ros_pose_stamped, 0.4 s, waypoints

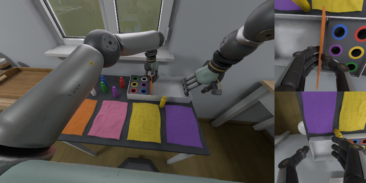R 468 -248 231, 17 0 -98, 1 100 0, 62, tips 0 -41 145, 23 39 146, 0 39 146, -23 39 146. L 669 -53 114, -2 -13 -99, 1 99 -13, 0, tips 0 8 144, 23 -7 146, 0 -7 146, -23 -7 146. Base. Head 5 48. Camera 134 5 570, 66 6 -75, 9 -100 0
right_pose: {position: {x: 0.4675, y: -0.2481, z: 0.2309}, orientation: {x: 0.003, y: 0.996, z: 0.001, w: 0.087}}
right_gripper: {position: 0.0624}
right_thumb: {thumb_x: 0.0000, thumb_y: -0.0406, thumb_z: 0.1447}
right_index: {index_x: 0.0230, index_y: 0.0394, index_z: 0.1464}
right_middle: {middle_x: 0.0000, middle_y: 0.0394, middle_z: 0.1464}
right_ring: {ring_x: -0.0230, ring_y: 0.0395, ring_z: 0.1464}
left_pose: {position: {x: 0.6689, y: -0.0534, z: 0.1144}, orientation: {x: -0.004, y: -0.998, z: 0.064, w: 0.008}}
left_gripper: {position: 0.0000}
left_thumb: {thumb_x: 0.0000, thumb_y: 0.0084, thumb_z: 0.1438}
left_index: {index_x: 0.0230, index_y: -0.0070, index_z: 0.1461}
left_middle: {middle_x: 0.0000, middle_y: -0.0068, middle_z: 0.1463}
left_ring: {ring_x: -0.0230, ring_y: -0.0068, ring_z: 0.1462}
base: {forward: 0.0000, left: 0.0000, turn_left: 0.000}
head: {pan: 0.086, tilt: 0.838}

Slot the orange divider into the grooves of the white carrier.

right_pose: {position: {x: 0.4677, y: -0.2473, z: 0.2310}, orientation: {x: 0.003, y: 0.997, z: 0.000, w: 0.083}}
right_gripper: {position: 0.0630}
right_thumb: {thumb_x: 0.0000, thumb_y: -0.0410, thumb_z: 0.1446}
right_index: {index_x: 0.0230, index_y: 0.0398, index_z: 0.1464}
right_middle: {middle_x: 0.0000, middle_y: 0.0398, middle_z: 0.1464}
right_ring: {ring_x: -0.0230, ring_y: 0.0398, ring_z: 0.1464}
left_pose: {position: {x: 0.6689, y: -0.0534, z: 0.1084}, orientation: {x: -0.004, y: -0.998, z: 0.064, w: 0.013}}
left_thumb: {thumb_x: 0.0000, thumb_y: -0.0167, thumb_z: 0.1288}
left_index: {index_x: 0.0230, index_y: 0.0094, index_z: 0.1376}
left_middle: {middle_x: 0.0000, middle_y: 0.0100, middle_z: 0.1374}
left_ring: {ring_x: -0.0230, ring_y: 0.0099, ring_z: 0.1375}
base: {forward: -0.0001, left: -0.0002, turn_left: 0.000}
head: {pan: 0.081, tilt: 0.837}
